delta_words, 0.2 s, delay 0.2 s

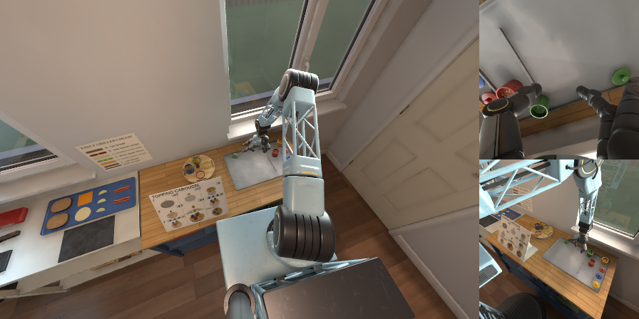R 151 1049 796, 0 100 -1, -99 0 12, 64, tips 0 -45 176, 30 122 159, 0 43 178, -30 124 157. Base. Camera 1168, 0 83 56, 100 0 0

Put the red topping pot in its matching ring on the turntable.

R right 99 down 14 away 26 ccw 14 open 1t500499500i500503497m500500500r500500500 B500500500
